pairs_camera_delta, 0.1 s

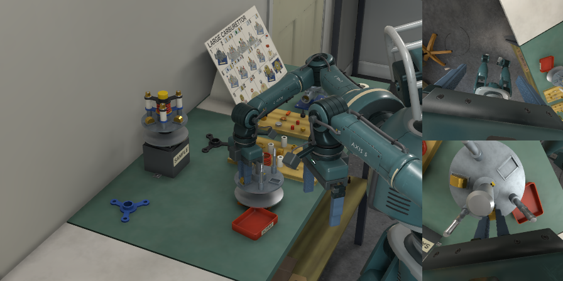R 99 108 1924, 2 86 52, 54 43 -73, 15. L 225 128 1334, 2 85 52, -31 -49 82, 110. Base. Camera 1198, -2 -85 -52

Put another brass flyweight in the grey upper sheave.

R: position x=+0 y=+1 z=+1 rotation rx=+0.1 ry=+0.0 rz=-0.1 grip=+13 | L: position x=+0 y=+0 z=+0 | base forward=+0 left=+0 turn_left=+0.0
